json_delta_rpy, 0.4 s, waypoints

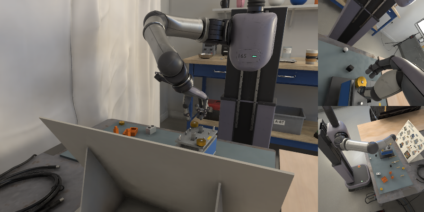R 435 -110 888, 0 0 -100, -78 62 0, 29, tips 13 19 105, 20 60 105, 5 60 105, -8 34 55. Base. Camera 1099 101 1146, -85 -43 -31, -45 89 0

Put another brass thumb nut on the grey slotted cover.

{"arm": {"position": {"x": 0.1, "y": -1.1, "z": 6.3}, "rotation": {"roll": 0.1, "pitch": 0.1, "yaw": 1.0}, "grip": 0.39, "thumb": {"thumb_x": 0.0, "thumb_y": -3.0, "thumb_z": 0.0}, "index": {"index_x": 0.0, "index_y": 3.0, "index_z": 0.0}, "middle": {"middle_x": 0.0, "middle_y": 3.0, "middle_z": 0.0}, "ring": {"ring_x": 0.0, "ring_y": -0.2, "ring_z": -0.2}}, "base": {"forward": -0.2, "left": -0.1, "turn_left": 0.0}}
